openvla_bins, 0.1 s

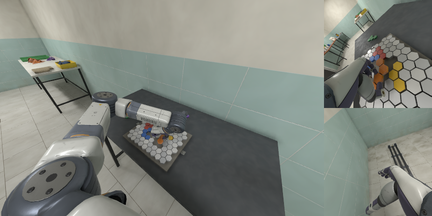R 596 293 38, 52 19 84, 48 74 -47, 96, tips 15 -12 123, 21 106 124, 4 106 125, -13 107 122, -28 104 102. L -7 172 632, 0 81 59, 77 38 -51, 15, tips 18 -26 107, 17 -66 108, 6 -45 63, -10 -42 56, -22 -41 51. Base. Head 37 35. Camera 549, 0 -81 -58

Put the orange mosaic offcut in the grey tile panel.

128 128 128 128 128 128 255 128 128 128 128 128 128 128 128 128 128 128 128 128 128 128 128 131 127 128 127 128 0 128 128 128 128 128 128 128 128 128 128 128 128 128 128 128 128 128 128 128 128
